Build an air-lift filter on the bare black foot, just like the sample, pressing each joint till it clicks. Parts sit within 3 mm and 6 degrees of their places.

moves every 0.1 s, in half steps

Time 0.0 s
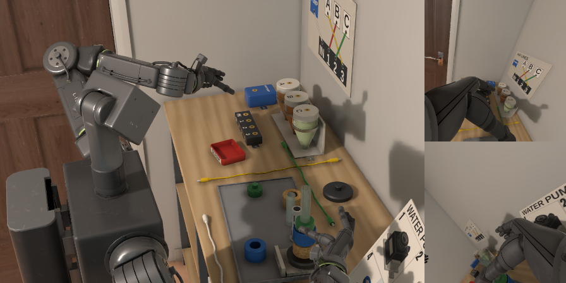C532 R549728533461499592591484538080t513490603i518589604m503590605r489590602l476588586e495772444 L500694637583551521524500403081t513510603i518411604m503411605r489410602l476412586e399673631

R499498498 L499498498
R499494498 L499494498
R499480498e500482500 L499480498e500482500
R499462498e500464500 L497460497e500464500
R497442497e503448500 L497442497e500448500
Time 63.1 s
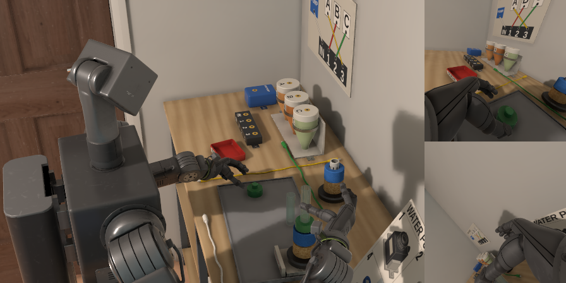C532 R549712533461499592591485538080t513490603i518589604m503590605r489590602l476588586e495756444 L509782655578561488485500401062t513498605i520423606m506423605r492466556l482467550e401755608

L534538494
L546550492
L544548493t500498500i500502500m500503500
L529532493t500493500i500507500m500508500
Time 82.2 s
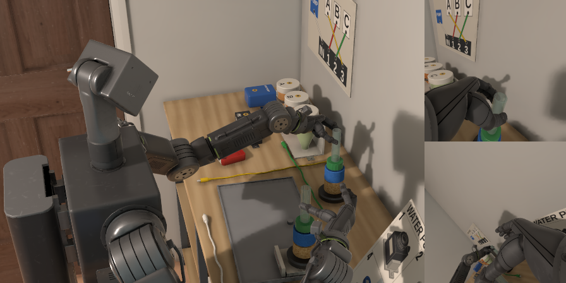C532 R549712533461499592591485538080t513490603i518589604m503590605r489590602l476588586e495756443 L576749650572562470460502408028t515480604i520441605m507439604r491465548l482465544e465742621

Li500497500m499498500r500501506l500501503
L494498500t498504501i500496501m499497501r500501504
L474494507t499508500i500491500m500492500r500500503l501501502
L451490517t499511500i500489500m500489500r500500502l501501503
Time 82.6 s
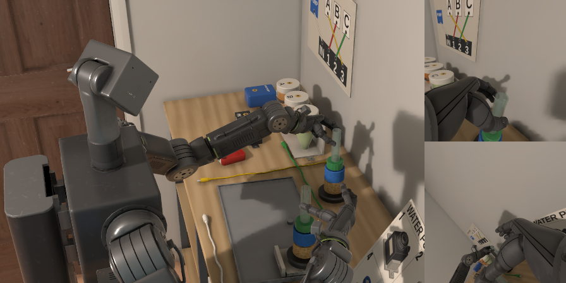C532 R549713533461499592591485538080t513490603i518589604m503590605r489590602l476588586e495756443 L575748651572562470460502408041t513487604i520434605m506433605r491466553l482467547e464742621

L421488522e428506534
L399488522i500495500r500500502
L385492521l500500501
L383496515r500501501
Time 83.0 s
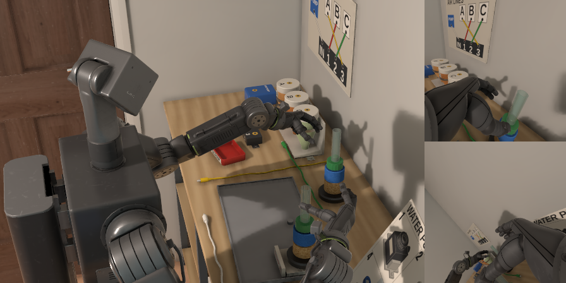C532 R549712533461499592591485538080t513490603i518589604m503590605r489590602l476588586e495756443 L562747654573562470461502408055t512494604i520427605m506427605r492466555l482467549e451744627

L391498513
L409498508
L437498505
hold
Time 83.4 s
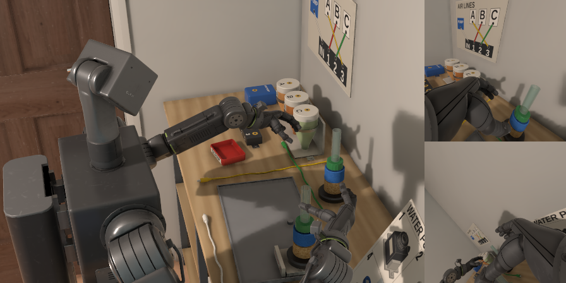C532 R549712533461499592591485538080t513490603i518589604m503590605r489590602l476588586e495756443 L547747657573562470461502408055t512495604i520427605m506427605r492467556l482468550e435744630

L486498499
hold
hold
hold
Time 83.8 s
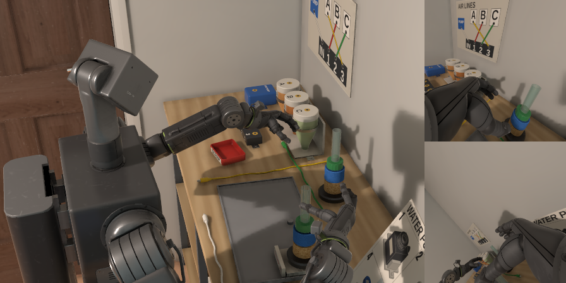C532 R549712533461499592591485538080t513490603i518589604m503590605r489590602l476588586e495756443 L545747657572562470460502408055t512495604i520427605m506427605r492467556l482468550e434744630

hold
hold
hold
hold
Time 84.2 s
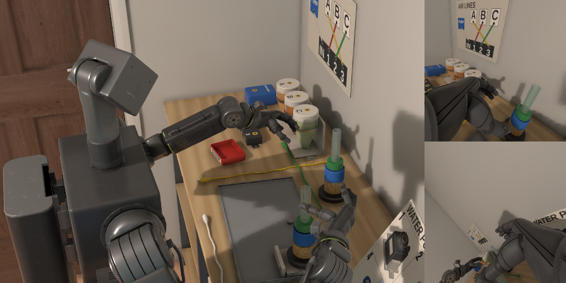C532 R549712533461499592591485538080t513490603i518589604m503590605r489590602l476588586e495756443 L545747657572562470460502408055t512495604i520427605m506427605r492467556l482468550e434744630

hold
hold
hold
hold
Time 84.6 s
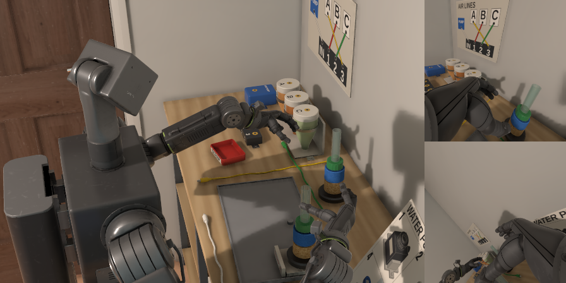C532 R549712533461499592591485538080t513490603i518589604m503590605r489590602l476588586e495756443 L545747657572562470460502408055t512495604i520427605m506427605r492467556l482468550e434744630

done
